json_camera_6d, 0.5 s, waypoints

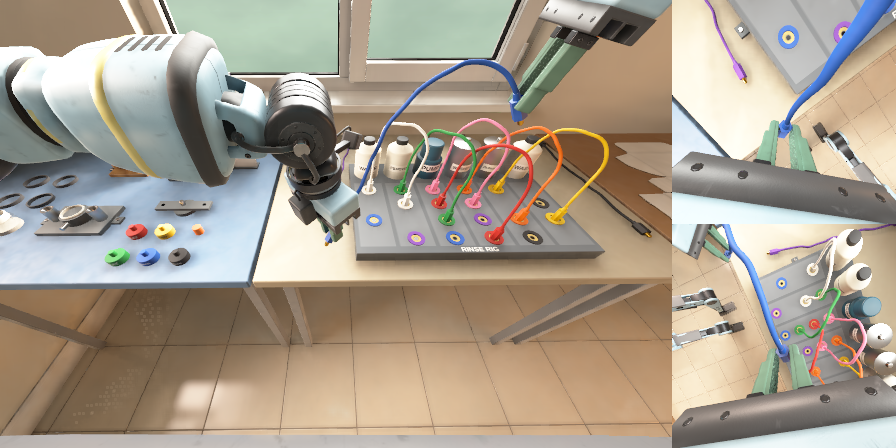R 260 -173 308, -20 63 75, 15 -74 66, 16. L -7 11 402, 14 55 82, 65 58 -50, 16. Base. Head 0 48. Camera 437, 0 -67 -74
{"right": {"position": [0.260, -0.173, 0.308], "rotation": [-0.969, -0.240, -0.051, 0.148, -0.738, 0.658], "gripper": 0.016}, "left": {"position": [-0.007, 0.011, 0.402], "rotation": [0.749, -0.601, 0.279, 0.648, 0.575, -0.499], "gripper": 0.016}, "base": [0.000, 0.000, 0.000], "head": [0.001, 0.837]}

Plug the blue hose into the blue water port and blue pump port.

{"right": {"position": [0.268, -0.121, 0.323], "rotation": [-0.701, -0.712, -0.047, 0.579, -0.606, 0.546], "gripper": 0.000}, "left": {"position": [0.036, -0.033, 0.453], "rotation": [0.738, -0.671, -0.072, 0.529, 0.640, -0.557], "gripper": 0.000}, "base": [0.000, 0.000, 0.000], "head": [0.002, 0.835]}
